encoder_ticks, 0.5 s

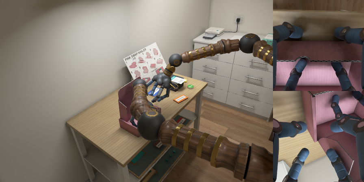R joints 40 97 -103 84 105 -46 -2, 870 -133 929, 34 42 -84, 65 54 53, 70, tips 0 -46 179, 46 0 179, -4 44 178, -46 0 179. L joints 12 88 -101 60 97 -82 4, 810 21 824, -8 0 -100, -73 69 6, 91, tips 0 56 179, 56 0 179, 0 -55 179, -56 1 179. Torso joints 225. Base. Camera 172 698 1683, 60 -59 -54, -74 -67 -10
2501,3152,878,3007,3238,1528,2030,70,0,-46,179,46,0,179,-4,44,178,-46,0,179,2184,3051,895,2725,3157,1111,2089,91,0,56,179,56,0,179,0,-55,179,-56,1,179,225,0,0,2048

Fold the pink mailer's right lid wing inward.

2384,3121,898,2820,3281,1478,1946,73,0,-46,179,47,0,179,5,47,178,-46,0,179,2165,3036,896,2677,3173,1094,2055,105,0,56,179,56,0,179,-6,-67,182,-63,-11,181,219,0,0,2048
